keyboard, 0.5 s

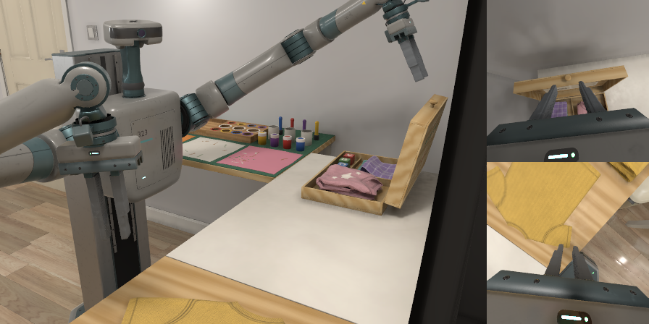R -231 366 671, 8 100 -4, -100 8 2, 24. L 510 180 1243, 39 89 -24, -52 0 -86, 56. Base. Camera 549, 0 33 94, 100 1 0

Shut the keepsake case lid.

L> d24 f40 s13 x14
